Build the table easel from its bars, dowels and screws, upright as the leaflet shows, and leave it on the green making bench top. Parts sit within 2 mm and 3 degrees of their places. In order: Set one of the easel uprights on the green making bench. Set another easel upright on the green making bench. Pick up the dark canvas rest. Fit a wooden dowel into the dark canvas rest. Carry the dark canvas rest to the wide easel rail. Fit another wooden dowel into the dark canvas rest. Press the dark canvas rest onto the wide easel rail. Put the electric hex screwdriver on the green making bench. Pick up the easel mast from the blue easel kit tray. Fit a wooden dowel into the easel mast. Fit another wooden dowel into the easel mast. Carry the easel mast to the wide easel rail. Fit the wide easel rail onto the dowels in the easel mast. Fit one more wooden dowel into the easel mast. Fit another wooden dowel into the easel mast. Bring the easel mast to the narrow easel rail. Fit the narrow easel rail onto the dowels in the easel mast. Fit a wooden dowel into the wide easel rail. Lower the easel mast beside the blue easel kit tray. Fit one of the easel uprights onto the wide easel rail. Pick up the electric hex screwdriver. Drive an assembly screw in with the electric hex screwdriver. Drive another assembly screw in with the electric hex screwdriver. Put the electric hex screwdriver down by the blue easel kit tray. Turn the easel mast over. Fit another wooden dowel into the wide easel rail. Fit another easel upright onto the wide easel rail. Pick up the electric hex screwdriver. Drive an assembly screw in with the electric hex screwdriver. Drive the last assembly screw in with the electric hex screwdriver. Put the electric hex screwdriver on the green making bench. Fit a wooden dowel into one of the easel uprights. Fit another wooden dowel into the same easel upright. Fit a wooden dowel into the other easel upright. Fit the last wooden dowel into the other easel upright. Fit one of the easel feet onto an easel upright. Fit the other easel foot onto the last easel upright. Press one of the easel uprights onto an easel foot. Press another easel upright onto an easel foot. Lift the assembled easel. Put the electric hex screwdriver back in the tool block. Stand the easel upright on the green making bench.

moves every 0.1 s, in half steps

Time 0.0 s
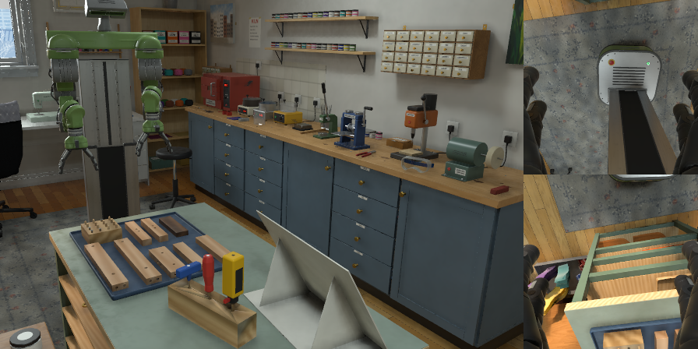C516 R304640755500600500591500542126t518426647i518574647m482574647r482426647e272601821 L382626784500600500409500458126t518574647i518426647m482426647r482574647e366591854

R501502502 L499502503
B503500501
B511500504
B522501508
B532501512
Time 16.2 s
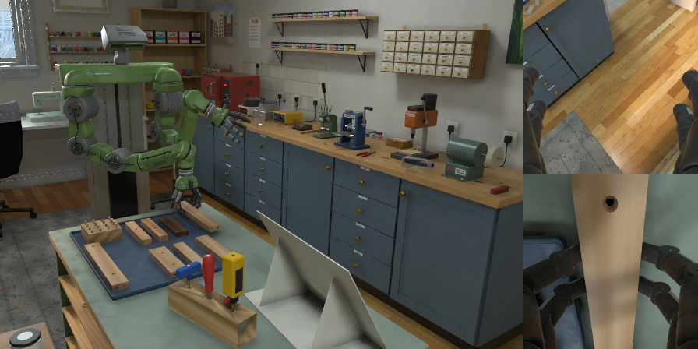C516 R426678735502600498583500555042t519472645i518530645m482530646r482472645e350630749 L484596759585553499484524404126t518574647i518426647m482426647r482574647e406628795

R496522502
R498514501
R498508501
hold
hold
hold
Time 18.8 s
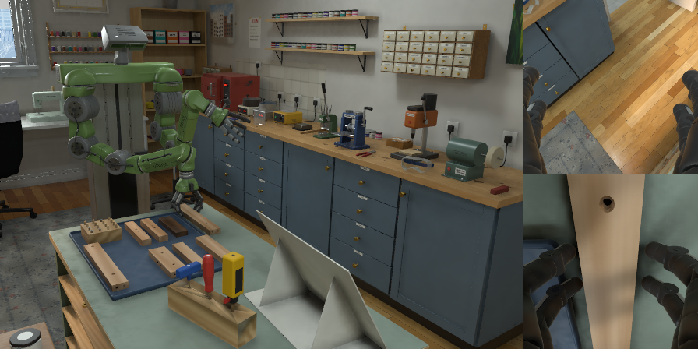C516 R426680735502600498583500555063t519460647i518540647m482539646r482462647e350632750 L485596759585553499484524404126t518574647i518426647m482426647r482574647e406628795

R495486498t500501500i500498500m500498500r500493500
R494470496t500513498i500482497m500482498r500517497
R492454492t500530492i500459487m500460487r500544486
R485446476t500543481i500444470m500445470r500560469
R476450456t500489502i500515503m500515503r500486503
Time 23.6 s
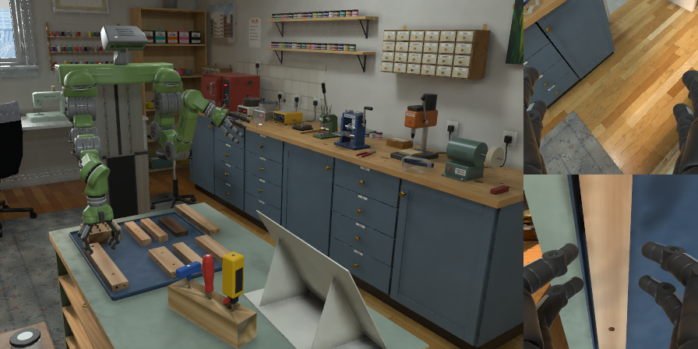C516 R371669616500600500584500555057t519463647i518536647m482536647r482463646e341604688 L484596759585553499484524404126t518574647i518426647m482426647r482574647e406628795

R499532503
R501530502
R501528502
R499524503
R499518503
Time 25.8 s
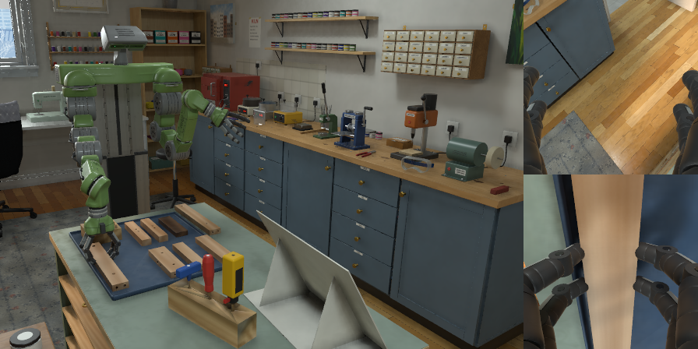C516 R371678616500600500584500555042t519470645i518529646m482528646r482470645e341607687 L484596759585553499484524404126t518574647i518426647m482426647r482574647e406628795

hold
hold
R498498501
R498496501
hold
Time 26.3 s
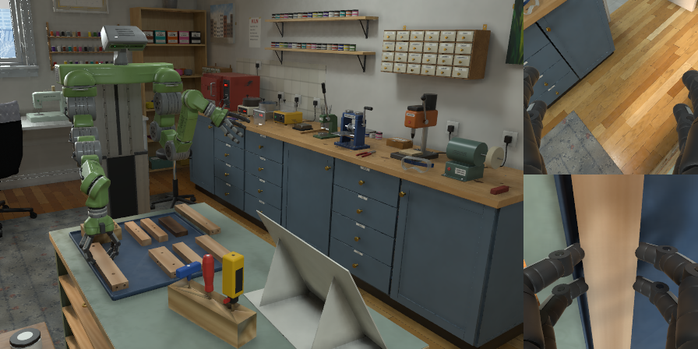C516 R371678616500600500584500555042t519470645i518529646m482528646r482470645e341607687 L484596759585553499484524404126t518574647i518426647m482426647r482574647e406628795

hold
hold
hold
hold
hold
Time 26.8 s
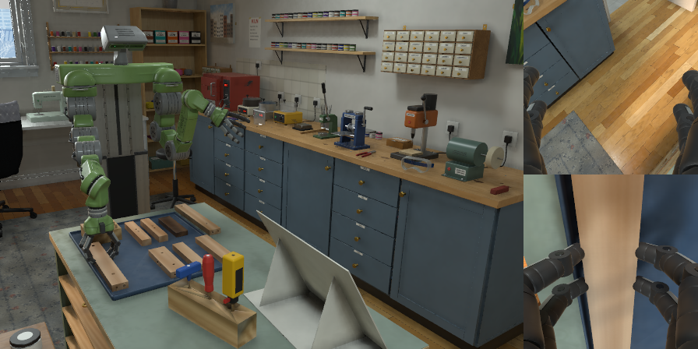C516 R371678616500600500584500555042t519470645i518529646m482528646r482470645e341607687 L484596759585553499484524404126t518574647i518426647m482426647r482574647e406628795

hold
hold
hold
R499490503 L511474500481492495500
R499480503 L522446499459486492500
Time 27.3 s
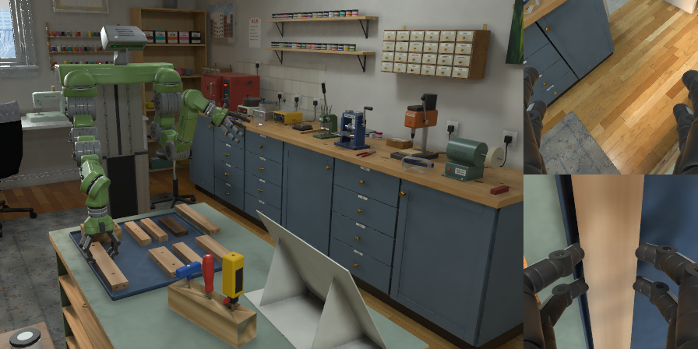C516 R371677616500600500584500555042t519470645i518529646m482528646r482470645e341607687 L485594758586551498487519403126t518574647i518426647m482426647r482574647e407627794

R501462502 L525434498450484491500
R504448505 L523440498453486492500
R519440514 L515462500472492495500
R535440524 L505488502490498498500
R555442537e529474516
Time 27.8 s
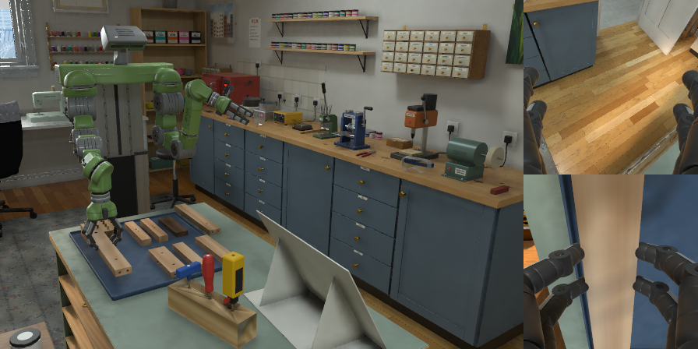C516 R375664618500600500584500555042t519470645i518529646m482528646r482470645e343603689 L490581757589545492497489401126t518574647i518426647m482426647r482574647e414624787

R572446549e536474522 L498502505499500498500
R581450556
R584454562
R581456565
R580456568
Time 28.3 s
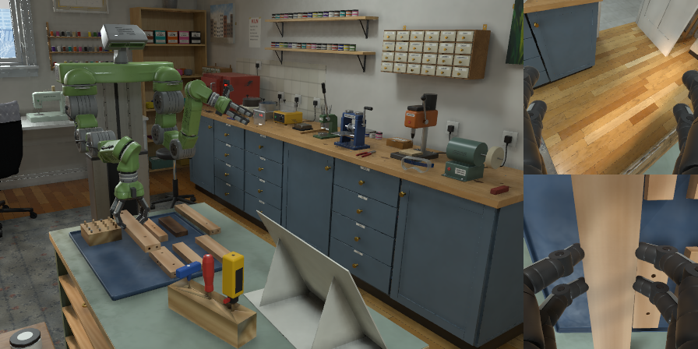C516 R396651633499600500584501555042t519470645i518529646m482528646r482470645e353599697 L490581757589545492497488401126t518574647i518426647m482426647r482574647e413624788

R577460571
R574466575
R572472580
R571474582
R568480586
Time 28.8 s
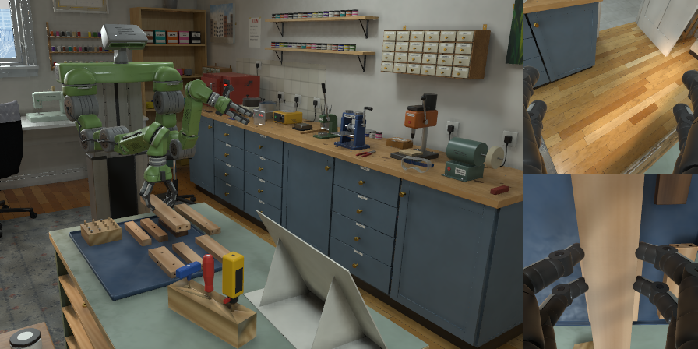C516 R416642653499600500584501555042t519470645i518529646m482528646r482470645e363596707 L490581757589545492496488401126t518574647i518426647m482426647r482574647e413624788

R565488589
R561498594499498498500
R557504595
R551512598
R547518597
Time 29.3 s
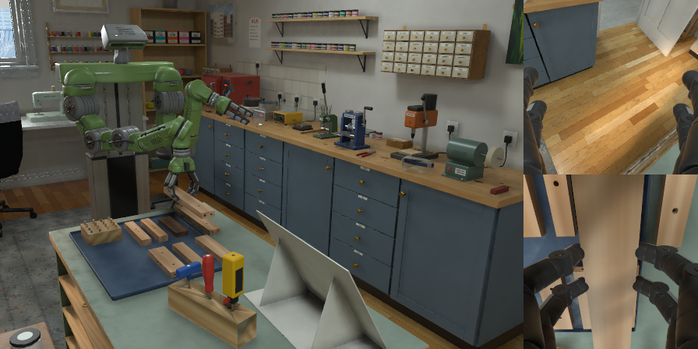C516 R433642678500600499583501555042t519470645i518529646m482528646r482470645e370599719 L490581757589545492497488401126t518574647i518426647m482426647r482574647e413624788

R543526597
R541532598
R534538598
R530542598
R525548598
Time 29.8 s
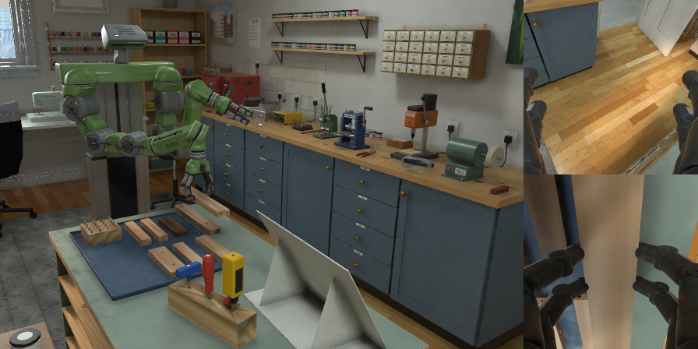C516 R443651704500600499583501555042t519470645i518529646m482528646r482470645e374608732 L490581757589545492497488401126t518574647i518426647m482426647r482574647e414624788

R521550598
R516552596
R513554595
R509554590
R507550580
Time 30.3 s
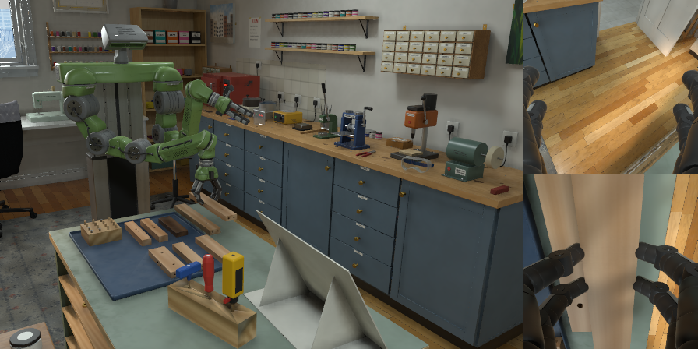C516 R448665729499600499583501555042t519470645i518529646m482528646r482470645e374618744 L490581757589545492496488401126t518574647i518426647m482426647r482574647e413624788

R502538560
R499522538
R498510516
R498502505
hold
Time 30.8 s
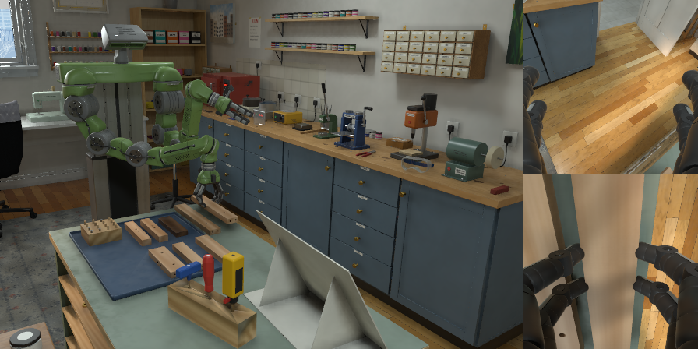C516 R449671738500600499583500555042t519470645i518529646m482528646r482470645e373622748 L490581757589545492496488401126t518574647i518426647m482426647r482574647e413624788

R498498501
hold
hold
R497500499
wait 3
R498502501
R496508502499498498500
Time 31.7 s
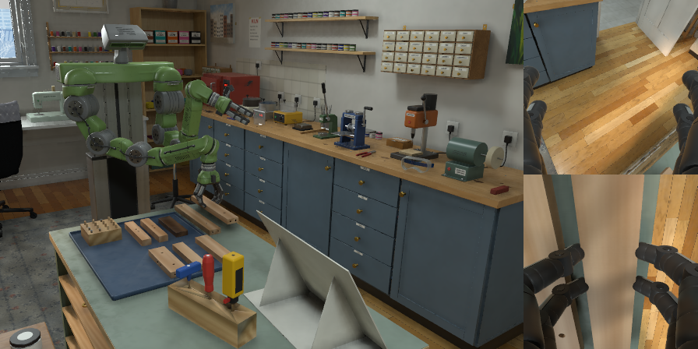C516 R449672738500600500583500555042t519470645i518529646m482528646r482470645e373622748 L490581757589545492496488401126t518574647i518426647m482426647r482574647e413624788

R496516502
R496522502
R496522502
R498522501
R498518501
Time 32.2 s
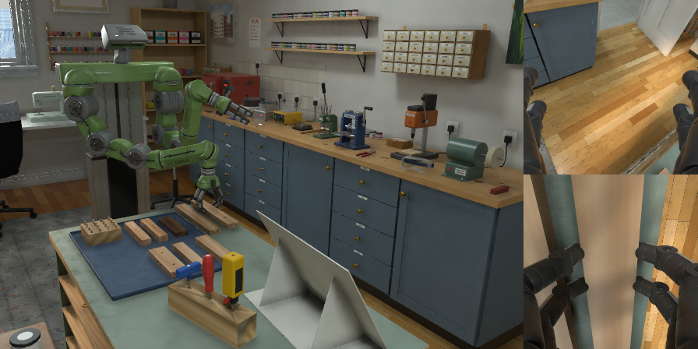C516 R449678738500600500583500556042t519470645i518529646m482528646r482470645e372624749 L490581757589545492496488401126t518574647i518426647m482426647r482574647e413624788

R497512499
R498508501
hold
hold
R497500499
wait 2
R496502502t499538482i501448469m501448469r501551472
Rt500514496i500479494m500479494r500520495
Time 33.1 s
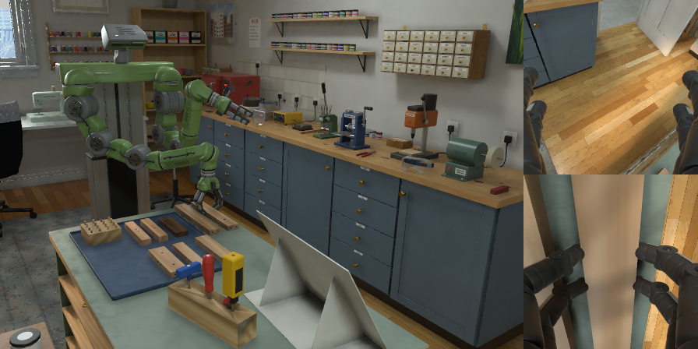C516 R449679738500600499583500556043t518470645i518529646m482529646r482470645e372625749 L490581757589545492496488401126t518574647i518426647m482426647r482574647e413624788

Rt500499500i500500501m500500501r500500501
Rt501499500i500501500m500501500r500499500
Rt500499500i500501500m500501500r500499500
Rt500499500i500501500m500501500r500499500
Rt500495500i500506500m500506500r500496500
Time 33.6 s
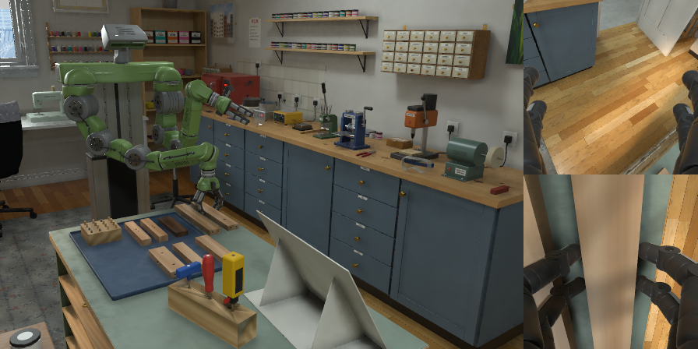C516 R449679738500600499583500556049t519467646i518532646m482532647r482467646e372625749 L490581757589545492496488401126t518574647i518426647m482426647r482574647e413624788

Rt500492501i500508500m500508500r500494500
Rt500495501
Ri500503500m500503500
hold
hold
R498492501
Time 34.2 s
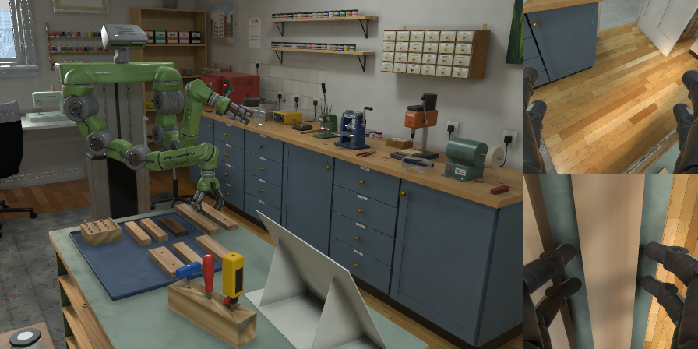C516 R449679738500600499583500556062t519461647i518539646m482539646r482461646e372626749 L490581757589545492496488401126t518574647i518426647m482426647r482574647e413624788

R497482499
R497466499
R495454493
R487450475
R475456454
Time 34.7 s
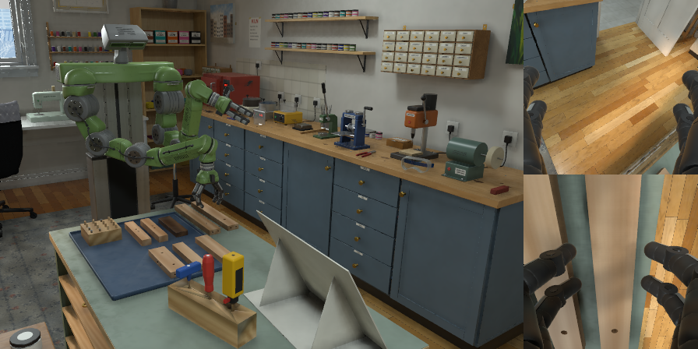C516 R448670736501600499583500556062t519461647i518539646m482539646r482461646e372622747 L490581758589545492496488401126t518574647i518426647m482426647r482574647e413624788

R463466431
R456476414501502502500
R454480409
R457482416
R469488439
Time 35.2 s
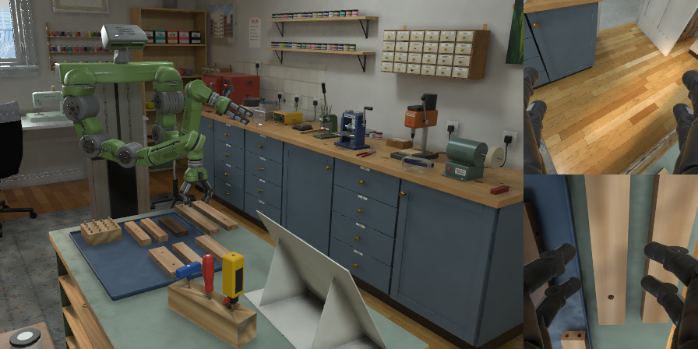C516 R438662715501600500583499555062t519461647i518539646m482539646r482461646e366621738 L490581757589545492496488401126t518574647i518426647m482426647r482574647e414624788

R479494463
R490496482
hold
R498500501
hold
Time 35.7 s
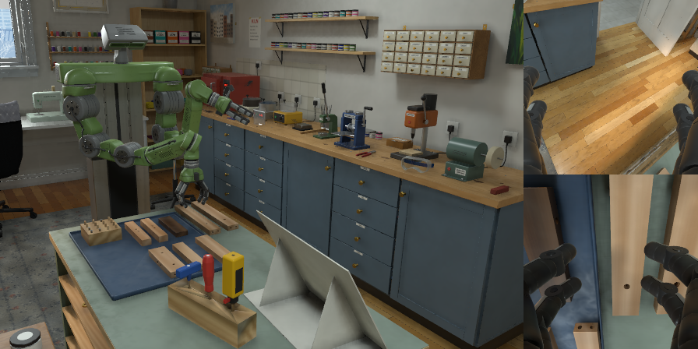C516 R435661710500600500583500555062t519461647i518539646m482539646r482461646e365620736 L490581758589545492496488401126t518574647i518426647m482426647r482574647e414624788

hold
hold
R497502499500492500500
R499502498500478500500
R499502498500458500500
R500502496500440500500
